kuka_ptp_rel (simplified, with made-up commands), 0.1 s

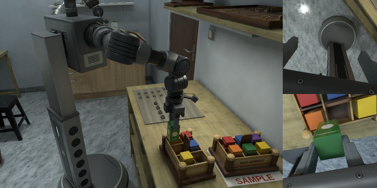R joints 74 120 -98 108 -67 1 -72, 113 -682 214, 0 1 -100, -51 -86 -1, 42. L joints 135 29 -111 144 -59 25 -156, 338 190 417, 0 0 -100, 0 -100 0, 110. Torso joints 866. Base. Camera -520 -1152 770, 61 65 -46, 72 -69 -2

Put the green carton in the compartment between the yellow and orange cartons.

R: PTP_REL {A1 0.21, A2 -0.88, A3 -1.82, A4 -2.37, A5 1.55, A6 0.39, A7 -1.46}
R: GRIP(32.6)
L: PTP_REL {A1 0.00, A2 0.02, A3 0.00, A4 0.07, A5 0.01, A6 -0.04, A7 0.05}
